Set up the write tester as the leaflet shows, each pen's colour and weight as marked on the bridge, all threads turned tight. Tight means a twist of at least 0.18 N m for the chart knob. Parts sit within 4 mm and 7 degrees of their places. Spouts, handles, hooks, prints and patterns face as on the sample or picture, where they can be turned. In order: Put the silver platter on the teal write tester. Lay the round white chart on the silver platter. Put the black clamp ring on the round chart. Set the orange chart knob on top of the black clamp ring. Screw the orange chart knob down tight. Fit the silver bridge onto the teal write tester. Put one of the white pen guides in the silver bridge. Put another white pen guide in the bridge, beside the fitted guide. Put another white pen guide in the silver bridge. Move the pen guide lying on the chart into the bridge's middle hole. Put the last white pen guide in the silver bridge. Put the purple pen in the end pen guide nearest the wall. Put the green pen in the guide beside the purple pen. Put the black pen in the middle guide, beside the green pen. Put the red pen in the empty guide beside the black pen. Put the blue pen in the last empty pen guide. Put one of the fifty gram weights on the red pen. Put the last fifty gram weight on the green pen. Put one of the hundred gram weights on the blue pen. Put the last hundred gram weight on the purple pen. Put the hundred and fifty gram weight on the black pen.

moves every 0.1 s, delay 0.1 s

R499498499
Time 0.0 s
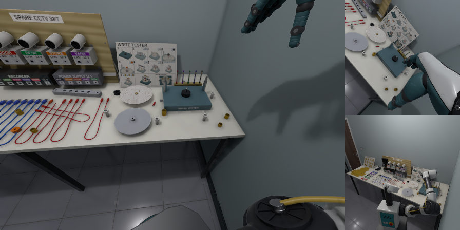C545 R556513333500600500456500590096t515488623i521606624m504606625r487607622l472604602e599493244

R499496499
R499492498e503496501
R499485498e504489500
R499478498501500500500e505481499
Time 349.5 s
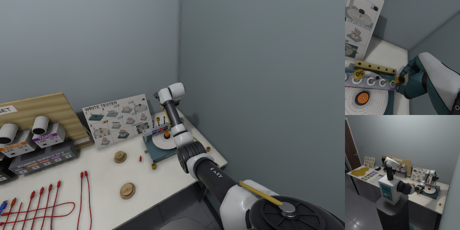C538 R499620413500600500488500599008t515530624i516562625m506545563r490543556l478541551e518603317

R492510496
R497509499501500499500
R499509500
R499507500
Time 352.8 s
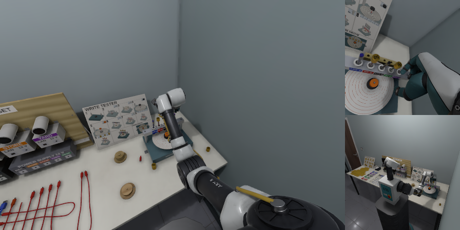C538 R500620399502600501488500599020t515522625i515571625m507543574r490540566l479539559e520613309

B501507510
B503515520
R496497498500500500500 B504524532
B505533542
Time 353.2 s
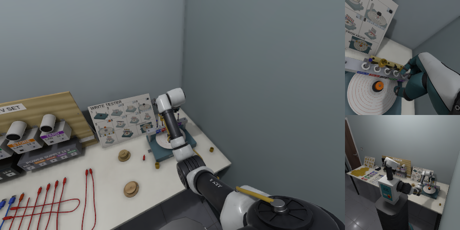C538 R499619399501600501488500599020t515522625i515571625m507543574r490540566l479539559e517612309

B506540553
B507547561
B507552568
B507556573
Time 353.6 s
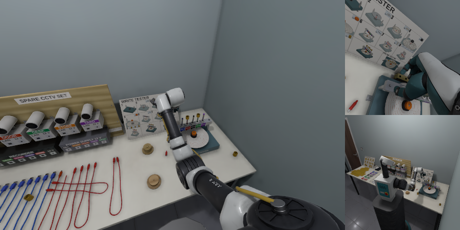C538 R499619399501600500488500599020t515522625i515571625m507543574r490540566l479539559e518612308

B507559578
B507562582
B507563584
B507563584
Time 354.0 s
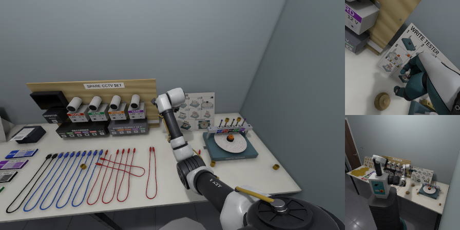C538 R500619398501600500488500599020t515522625i515571625m507543574r490540566l479539559e519612308

B507563583
B507560578
B507556574
B507551568
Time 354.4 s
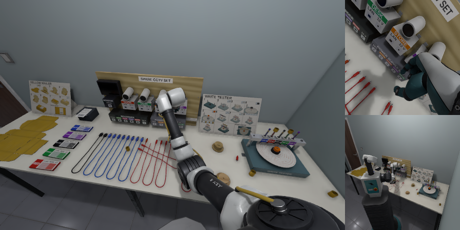C538 R501619399502600500488500599020t515522625i515571625m507543574r490540566l479539559e521613309

B506546561
R502499499 B505540553
B505533543
B504524532
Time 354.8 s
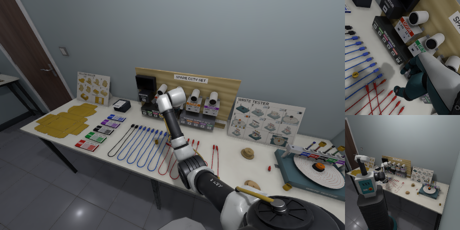C538 R501619399502600500488500599020t515522625i515571625m507543574r490540566l479539559e521613309

B503516522
B501508511
hold
hold
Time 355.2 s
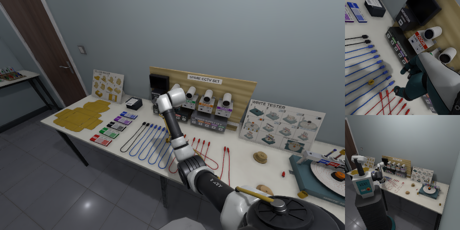C538 R501619399502600501488500599020t515522625i515571625m507543574r490540566l479539559e521613309

hold
hold
hold
hold
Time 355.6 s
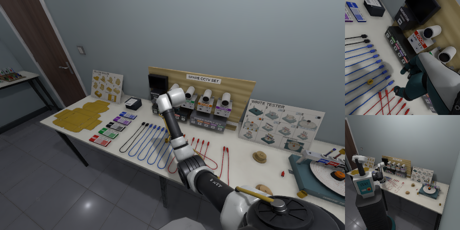C538 R500619399501600500488500599020t515522625i515571625m507543574r490540566l479539559e519612309

hold
hold
hold
R498509499500499500500
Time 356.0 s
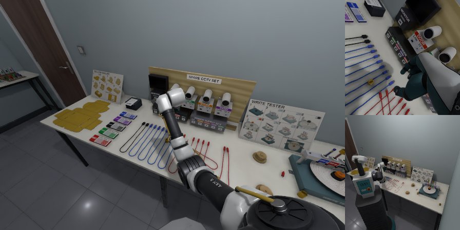C538 R500619399501600500488500599020t515522625i515571625m507543574r490540566l479539559e520612309

R495521500500498500500
R491538501500496500500
R490547502500495500500
R489554503500494501500
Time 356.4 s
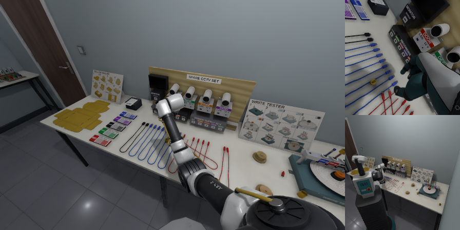C538 R498632400501600500484500599020t515522625i515571625m507543574r490540566l479539559e520616306

R489556503500495501500
R489556503500495501500
R489555502501495500500
R491549502501495500500
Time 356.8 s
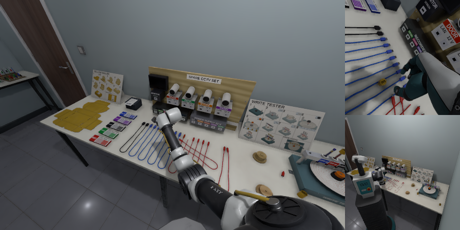C538 R494654402500600500477500597020t515522625i515571625m507543574r490540566l479539559e520618302

R494544501501495500500
R497533500
R499523499500498501500
R499511499
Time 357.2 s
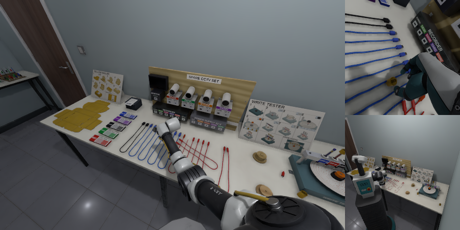C538 R492668402500600500472500596020t515522625i515571625m507543574r490540566l479539559e520619302

hold
hold
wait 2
R498506499
R497513500
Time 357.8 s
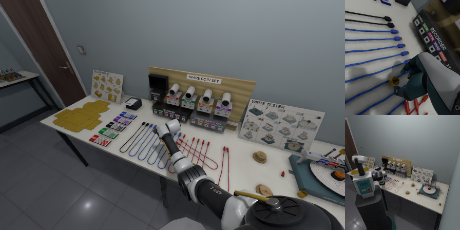C538 R492670402500600500472500596020t515522625i515571625m507543574r490540566l479539559e520618302

R497517499
R499514499t500506500i499496500
R500509499
R500503499t500506500i500496500
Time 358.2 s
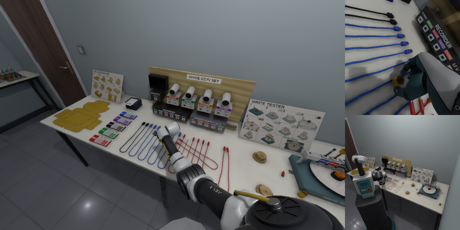C538 R491676402500600500472500596017t515525625i515569625m507543574r490540566l479539559e519618303

Rt500505500i500495500
Rt500500499
Rt500499500i500495500
Rt500504499i501497499
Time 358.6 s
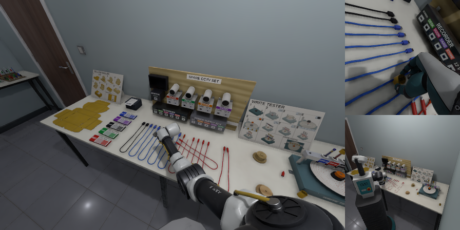C538 R491677403500600500472500596012t515527624i515565626m507543574r490540566l479539559e519618303

Rt501511498i501494498m500500497r500501498l500500498
Rt501515496i501491497r500500497l501500497
Rm500500497
Rt501512497i502489497m500500497r500500497l501501497
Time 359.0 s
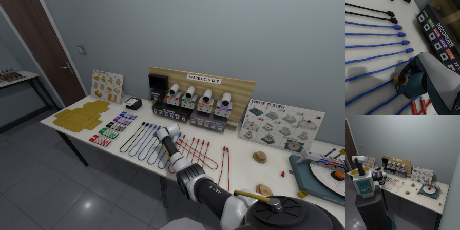C538 R491677403500600500472500596009t515530624i515565625m507543572r490540563l479539557e519618303

Rt501511497m500500497r500500497
R500492499m500500497l500500498
R500480499500501500500m500500497r500500497l500500498
R504464498501504500500
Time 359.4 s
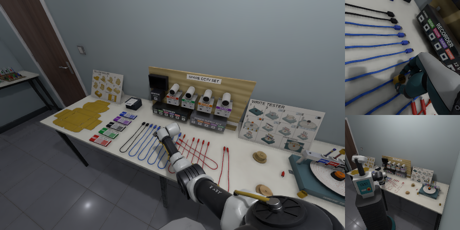C538 R491675402500600500472500596009t515530624i516565625m507543568r490540560l479540554e519618303

R510449496501507499500m500500497r500501497l500501498
R517442493500509499500
R522439492500509500500m500500497l500501498
R525441492499510500500m500501498r500501498
